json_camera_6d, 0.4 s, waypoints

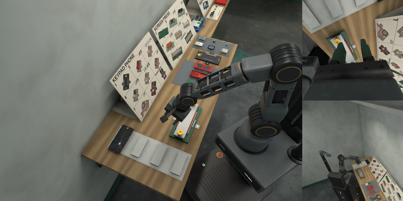R 93 79 1027, -28 54 79, -79 -60 13, 42. Base. Camera 1035, -2 -61 -79
{"arm": {"position": [0.093, 0.079, 1.027], "rotation": [-0.550, 0.584, -0.598, -0.786, -0.604, 0.133], "gripper": 0.042}, "base": [0.000, 0.000, 0.000]}

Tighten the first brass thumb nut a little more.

{"arm": {"position": [0.092, 0.078, 1.027], "rotation": [-0.549, 0.581, -0.602, -0.784, -0.607, 0.130], "gripper": 0.042}, "base": [0.000, 0.000, 0.000]}
